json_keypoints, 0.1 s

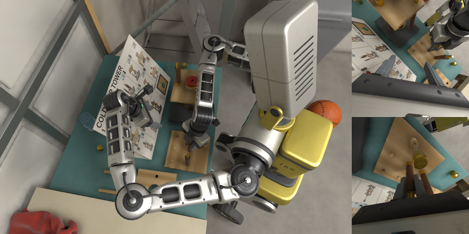R 262 130 91, 9 25 -96, -94 34 0, 21. L 414 144 227, -25 -39 -88, -84 55 0, 76. Base. Camera 112 405 971, 28 -36 -89, -85 -53 -5
{"right": {"points": [251.5, 99.8, 207.0, 281.5, 122.9, 91.4, 243.0, 136.7, 91.4]}, "left": {"points": [444.6, 190.7, 333.0, 374.0, 169.9, 226.8, 454.3, 117.6, 226.9]}, "base": [0.0, 0.0, 0.000]}

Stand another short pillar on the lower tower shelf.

{"right": {"points": [251.5, 99.9, 211.6, 271.8, 126.4, 95.9, 252.6, 133.2, 95.9]}, "left": {"points": [444.7, 190.7, 333.2, 374.2, 169.8, 227.0, 454.4, 117.6, 227.1]}, "base": [-0.3, 0.0, 0.000]}
